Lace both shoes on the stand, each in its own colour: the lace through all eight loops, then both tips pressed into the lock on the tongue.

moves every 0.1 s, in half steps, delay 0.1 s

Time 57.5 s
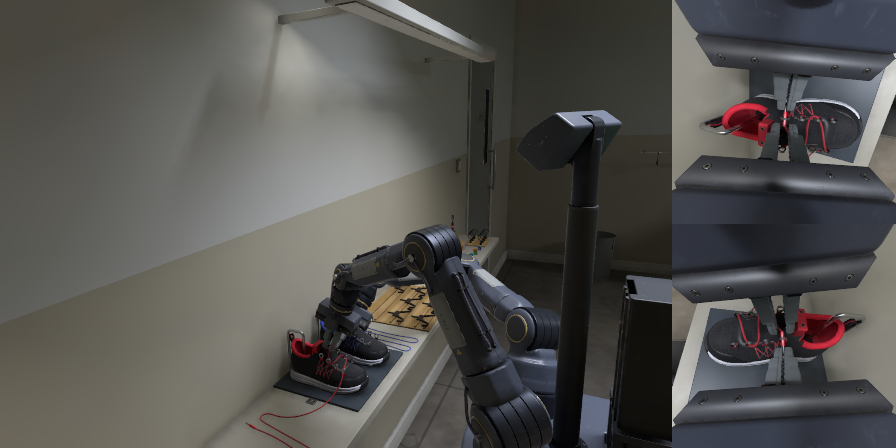C513 R492656543446569453417466545002e597622597 L489652535471594519583534455012e546564464

R511504519507502497500 L509470492504492498500
R509498511516508491500 L502476484508480494500e511490491
R509492505522512486500 L493482475512470493503
R509490505526512484500 L486484469512466493500
R512488508527512486500 L480488463512466493500
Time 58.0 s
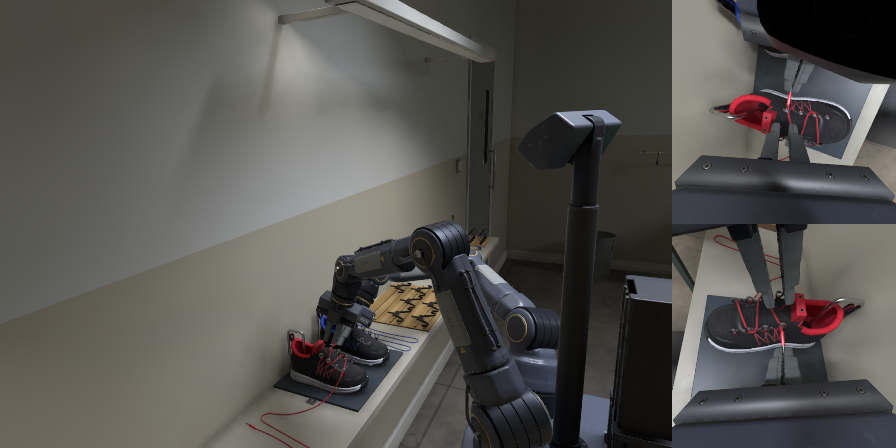C513 R494657548448577462418466546002e598614596 L490646532472594520589534468012e549561461

R514488512527514486500e487446475 L473490457512466493500
R516486513524514485500e487452475 L469494453512468493500
R517482514524512485500 L466498452512468493500
R518478516526512484500 L461500449514466492500
R522474515526514484500 L457504447514466492500
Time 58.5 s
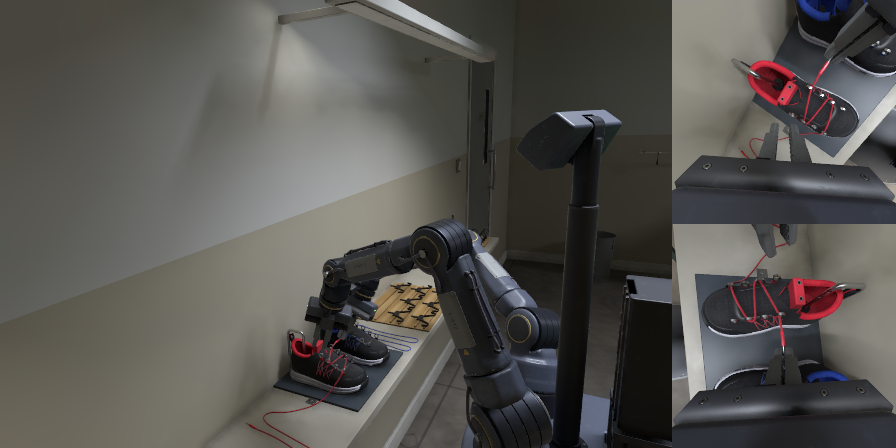C513 R498653551456589488419467548002e595599589 L482644521472593522596529501015e548559454

R524470516524514485500 L454508444512468493500
R525464518524514485500 L450510445513468494500
R526460515524512485500 L449512448513468494500
R527456512525512487500 L447518449512466493500
R529450511525512487500e488470468 L446520451512466493500
